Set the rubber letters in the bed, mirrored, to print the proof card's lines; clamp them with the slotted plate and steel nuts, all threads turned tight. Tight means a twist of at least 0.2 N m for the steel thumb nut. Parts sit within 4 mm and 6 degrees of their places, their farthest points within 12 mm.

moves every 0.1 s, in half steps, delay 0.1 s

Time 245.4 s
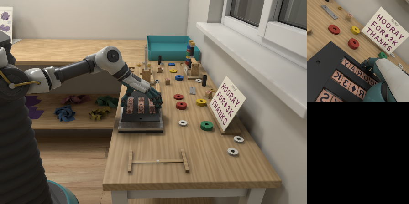C528 R490609448502600500600498505096t516476617i521619617m504618619r487618615l472608600e397568403

R498508501
R498510501
R498512501
hold
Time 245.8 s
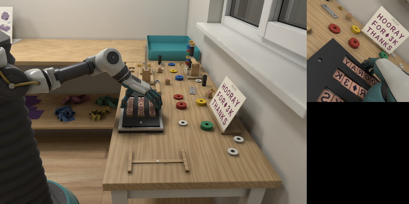C528 R491611448503600500600497505096t514475617i521619617m505618619r487617615l472608600e397567403

Rt498503500r501496502
hold
hold
hold
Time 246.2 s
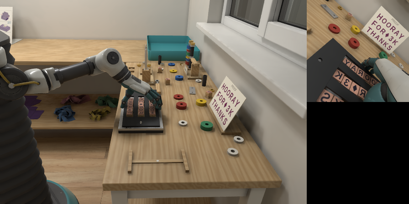C528 R491611448503600500600497505096t515475616i521619617m505618619r488617615l472608600e397567403

hold
R499498502500500500500
Rt498503501m499490502r500495502
hold
hold
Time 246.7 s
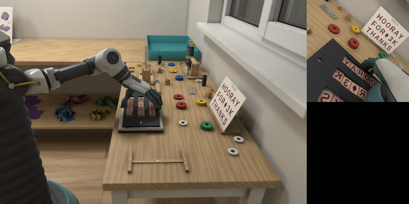C528 R491610448503600500600497505096t515475616i521619617m505618619r488616616l472608600e397568403

hold
hold
Rt497503501i500490504m500492502
Rt499501501i500496502m500497501r500499501
Rt499499499i500501499m500501499r500501499l500501499
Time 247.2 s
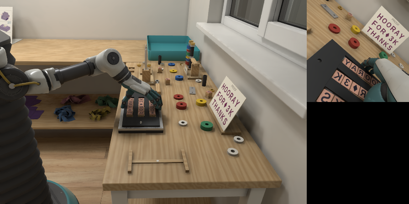C528 R491611448503600500600497505096t515475616i521619617m504618619r487616616l472608600e397568403

Rt502496498i500503498m500503498r500503498l500503498
Rt503494496i500504496m500504496r500504497l500505496
Rt499492493i500508493m500509492r500509493l498514487
Rt498495495i500506495m500507494
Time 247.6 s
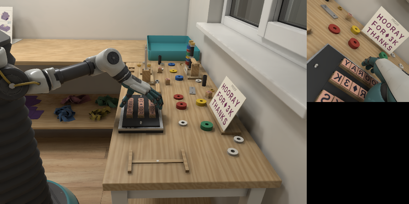C528 R491611448503600500600497505096t517470613i521622614m504622616r487620613l472612597e397568403

Ri500503497m500504496
Rm500500499
R496488499r500501500
R496476499499500502500r500501500
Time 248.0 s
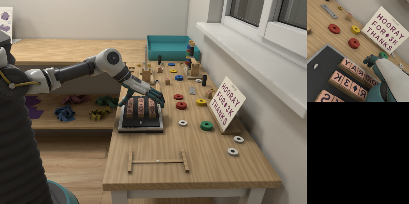C528 R491611448503600500600497505096t515466609i521627610m504627611r487627608l470623586e397568403

R496466501
R498462501
R498472501
hold
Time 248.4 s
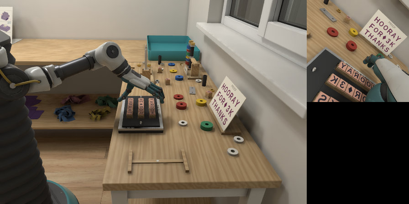C528 R491605448502600500600498505096t515466609i521627610m504627611r487628608l470623586e398567403

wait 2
Rt500501500i500499501
R498496499t500504504i501495505m500497502r500493503l501499501
Rt501511509i502490509m501491507r500464508l501483514
Rt500517512i502484512m502486511r501424488l505442517
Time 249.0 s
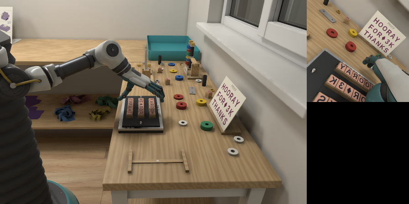C528 R491604448502600500600498505096t515469611i522624613m504625612r487623610l470622587e398567403

Rt500517510i502484510m502483512r502424460l508422490
Rt501511506i501488506r503453456l508438459
Rt500505502r502487472l504473460
Rm500497501l500497480
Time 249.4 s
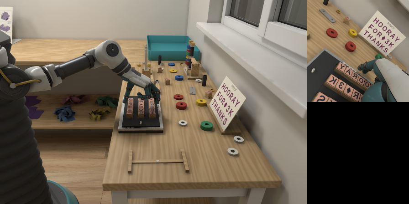C528 R490604448502600500600498505096t515486623i524607624m506608625r489541574l478539572e398567403

Rl500500495
R498490501t500511502i500486501m500489500r500500495l501500496
R498472501t500512502i500485501m500488500l501500497
R498450501t500513501i500487500m500489500
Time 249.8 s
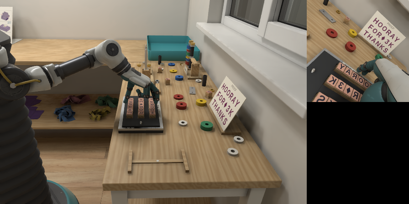C528 R490603448502600500600498505093t515492624i524597626m506601625r490541568l479539560e398567403

R498430499t500509500i500489500m500488500
R498424501i500488500m500488500
R499436502i500488500m500488500
R498458501t500502498i500488500m500488500
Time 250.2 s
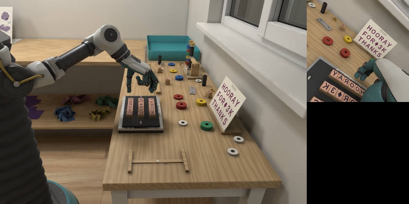C528 R490590448503600500600497505064t515504626i524582625m506585625r490540566l479539559e400567404

Rt500509499i500495500m500488500
Rt500511500i500495500m500495500
Rt500512500i500497500m500495500
Rt500512500
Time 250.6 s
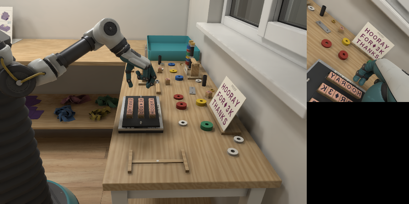C528 R490587448502600500600498505046t515513624i524573625m506574626r490540566l479539559e402566405

Rt500503500i500498500m500496500
Rt500503500m500499500
Rt500503499i500498499m500498499
Rt500510498i499495499m500495498r500500498l500500498 B503501501
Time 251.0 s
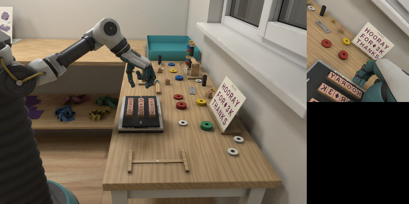C528 R490587448502600500600498505036t515520624i524570625m506571625r490540566l479539559e402566405

Rt500502500i500499500m500499500r500499500l500499500 B510504503
Rt500506500i500498500m500497500r500500499l500500499 B517507506
Rt500497501i501504501m500503501r500500501l500500501 B524509509
B531511511
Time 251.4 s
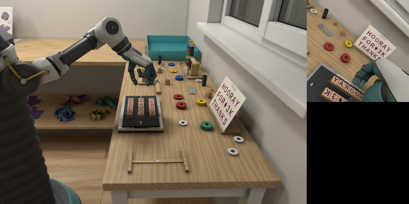C528 R492586454503600500600497506027t515526624i523568625m506568625r490540565l479539558e403566409

R503498505 B536514512
Ri500501500 B541516514
B545518516
B547519517
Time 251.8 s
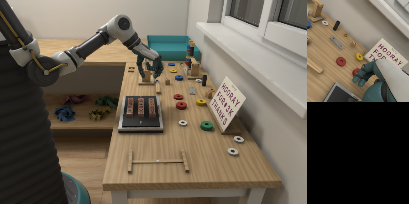C528 R499586475502600500599498510033t515523624i524571626m506570625r490540566l478539559e411566425

B549519517
B550520517
B550520517
B549519517
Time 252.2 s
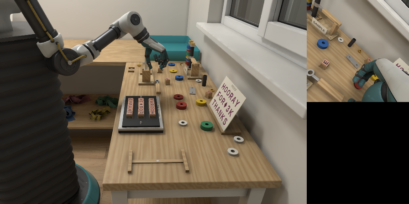C528 R506587503502600500599498515033t515523624i524571626m506570625r490540566l478539559e421566448

B547518517
B543517516
B539515514
B534513511
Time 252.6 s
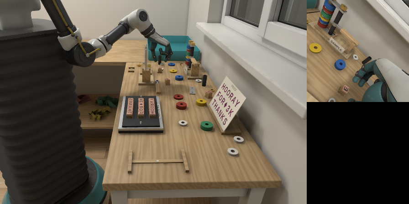C528 R511587530502600500598498520033t515523624i524571626m506570625r490540566l478539559e429566471

B529511510
B522508508
B514505505
B507503502
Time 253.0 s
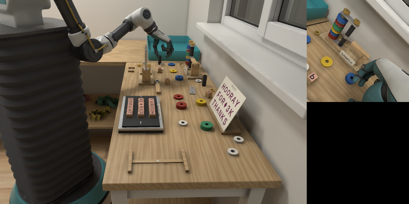C528 R514587545502600500597498523033t515523624i524571626m506570625r490540566l478539559e433566485

hold
hold
hold
hold
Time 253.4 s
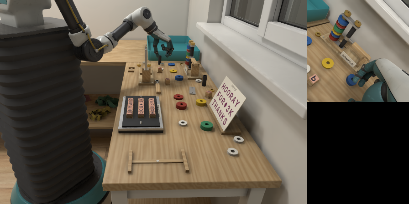C528 R513586545502600501597498523033t515523624i524571626m506570625r490540566l478539559e434566487

R500498506500498500500
R500502521500492500500
R501506540500482500500
R500512571500466500500
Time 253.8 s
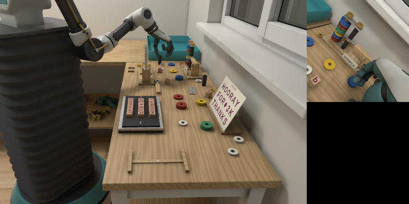C528 R514587548502600501596498526033t515523624i524571626m506570625r490540566l478539559e434566489

R499516596500454500500
R491522616499442502500
R480526625499436502500
R463528627500432500500
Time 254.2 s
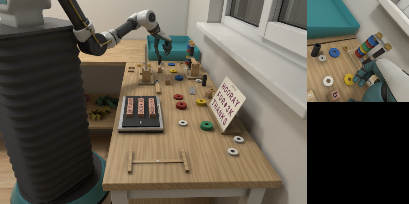C528 R513592568501600500582499557033t515523624i524571626m506570625r490540566l478539559e436563499

R448526620500432500500
R432526611500432500500
R424526603500434500500
R418530589500440500500
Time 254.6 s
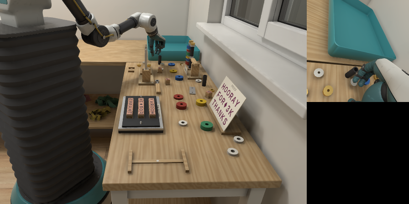C528 R502598592500600500546500589033t515523624i524571626m506570625r490540566l478539559e436556514

R422530575502448501500
R442532548502464501500
R466530523500482500500
R484520506500494500500
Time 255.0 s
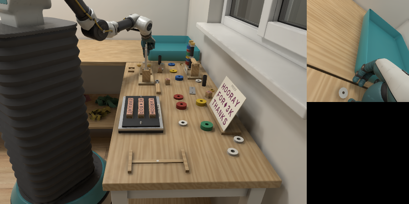C528 R489605605500600500516500599033t515523624i524571626m506570625r490540566l478539559e434551523

hold
hold
R498496499
hold
R498504499
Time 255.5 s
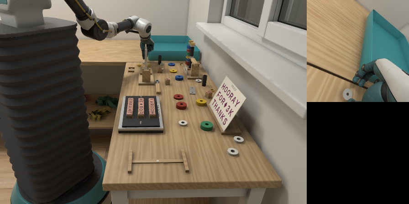C528 R488607606500600500515500599033t515523624i524571626m506570625r490540566l478539559e434551523

R498516499
R499528498
R498532499
R498530499
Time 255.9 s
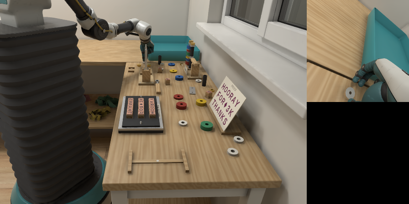C528 R488611606500600499515501599033t515523624i524571626m506570625r490540566l478539559e434551524

R498520499
R498510499
hold
hold
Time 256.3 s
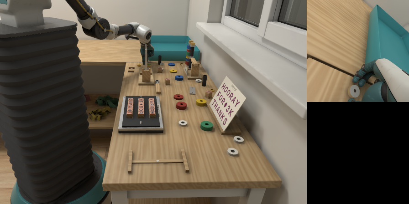C528 R488616606500600500515500599033t515523624i524571626m506570625r490540566l478539559e435550524

hold
Rt500505500i500494500m500495500
hold
Ri500494500m500495500
Rt500504500i500494500m500495500
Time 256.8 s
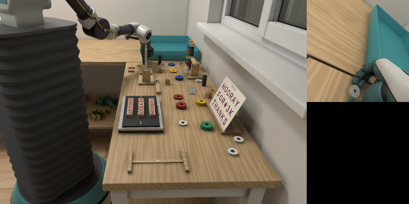C528 R488616606500600500515500599026t515526624i524567626m506567625r490540566l478539559e435550524

Rt500504500i500494500m500495500
Rt500499500i500499500m500495500
Rm500495500
Rt500502500i499498499m501500500
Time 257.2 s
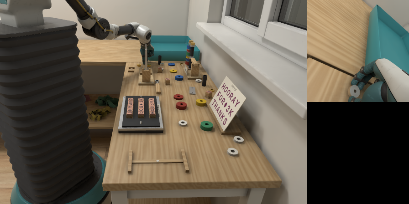C528 R488616606500600500515500599020t515527625i524563626m506561625r490540566l478539559e435550524

Rt500508499i499494499m500499499r500500499
Rt500512497i499493498m500498498r500500497l501500497
Rt501509498i499494499
Rt502510497i499494498m500496498r500500497
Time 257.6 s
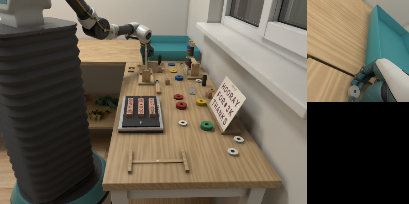C528 R488616606500600500515500599018t514528625i524562626m506561625r490540565l479539559e435550524

Rt502511497i499493498r500500497l501500498
Rl501501498
R498488499r500500497l500500498
R498470499r500500497l500500498
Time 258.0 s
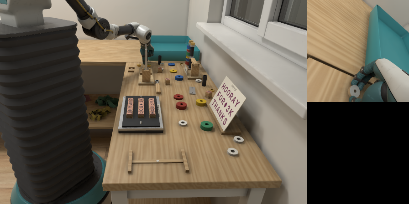C528 R488616606500600500515500599018t514529624i524562626m506560625r490540561l479539555e435550524

R507450490
R526436468t503511498r500501498l500501498
R548440441500502500500
R565454419500504500500
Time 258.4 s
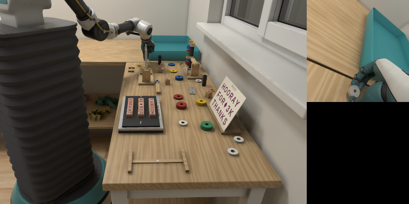C528 R490608603500600500515500599018t514529624i524562626m506560625r490540558l479540553e435552522

R569474408t502513496i498492497m500496498r499501499l500501499
R565486400499504502500
R556492393500506500500r500501499l500501499
R549494389500506500500t502510497i499492498m499497499r500501499
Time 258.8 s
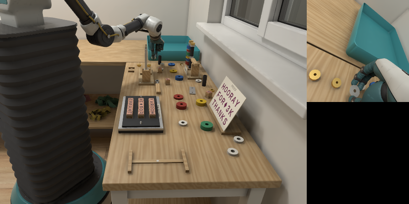C528 R504602585500600500517500598017t515529624i524562626m507560624r490541557l478541552e443556508

R538496384500506500500
R528496381r500501499
R515496377500504500500r500501499
R504496378500506500500
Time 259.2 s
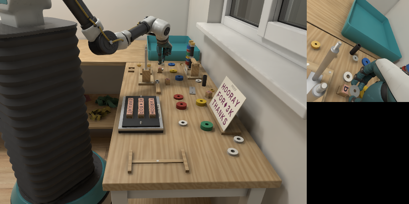C528 R513601562500600500521500598017t515529624i524562626m506560624r490542556l478542551e450560487

R492496377500506500500
R481496380500506500500
R472496381
R463496383499504502500
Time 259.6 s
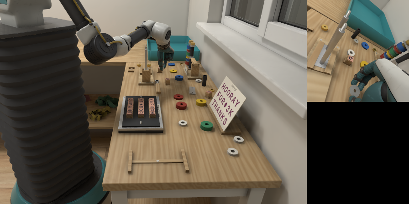C528 R513601537501600500525499597017t515529624i524562626m506560624r490543556l478542551e452557456

R458496394499504502500t502513497i498491497
R456498408500504500500t502514497i498490497m500496499
R459498426500504500500t502515496
R466498446
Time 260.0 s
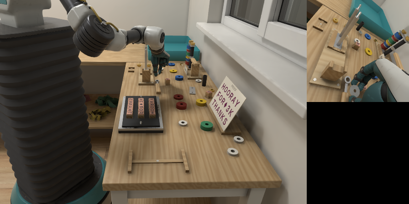C528 R505601514501600501528499596017t515529624i524562626m506560625r490543556l478542551e457536425

R475498466
R486498483t502511497i498491497m500497499
Rt502510498
R499498502
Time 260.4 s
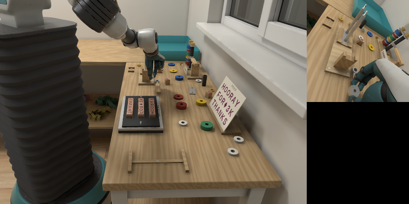C528 R500601506500600501529499596017t515529624i524562626m506560625r490543556l478542551e462518417

Rm500498499
hold
hold
hold
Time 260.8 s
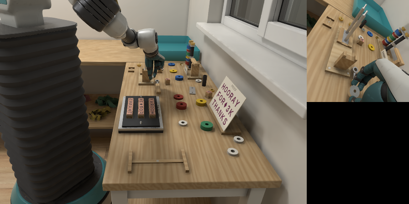C528 R500601506500600501529499596017t515529625i524562626m506560625r490543556l478542551e462518417

hold
hold
R499498504
hold
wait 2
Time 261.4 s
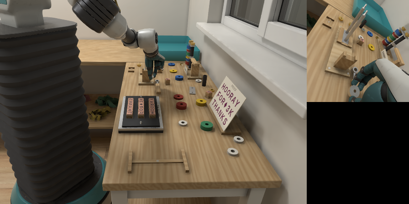C528 R500601506500600501529499596017t515529625i524562626m506560625r490543556l478542551e462519417

B498500497
B492500486
B482500468
B472500452
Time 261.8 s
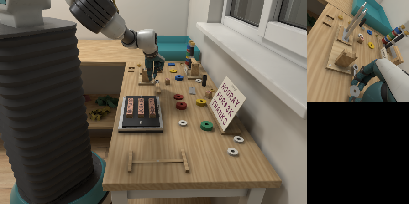C528 R500601502500600500532500595017t515529625i524562626m506560625r490543556l478542551e460519415

B469500447
B473500454
B482500468
R505498510
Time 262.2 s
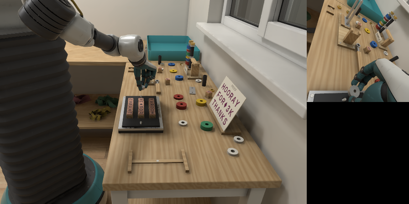C528 R490600473501600501545499590017t515529625i524562626m506560625r490543556l478542551e440518395

hold
hold
hold
hold
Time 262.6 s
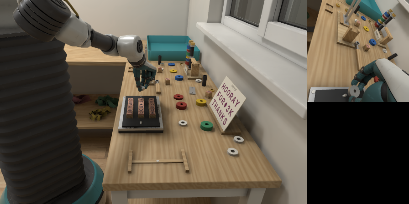C528 R491601474500600500546500589017t515529625i524562626m506560625r490543556l478542551e436519392

R493496496500500500500
hold
hold
hold
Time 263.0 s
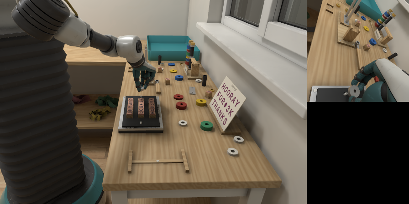C528 R490601472500600501546499589017t515529625i524562626m506560625r490543556l478542551e437519392

R501512504
R498522506
R496518505
R497504503498500499500
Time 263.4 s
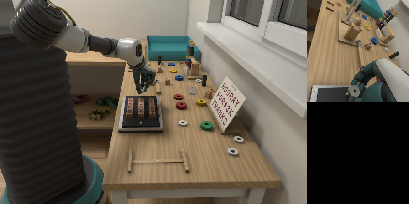C528 R490604473500600501546500589017t515529625i524562626m506560625r490543556l478542551e433525393

hold
hold
hold
R499500502
R499504502
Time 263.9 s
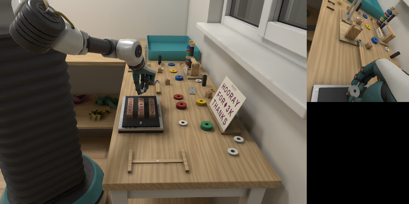C528 R490604473500600500546500589017t515529625i524562626m506560625r490543556l478542551e432527394

R501508502
R501508502
R499506502502500501500
R499504502t503511497m500499500
